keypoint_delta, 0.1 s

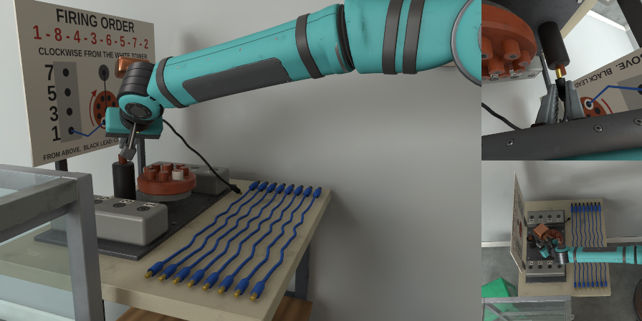R -258 164 891, -38 56 74, -91 -11 -39, 12. Camera 1142, 0 22 97, 100 0 0

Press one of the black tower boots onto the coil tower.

R491513544465465507489470511
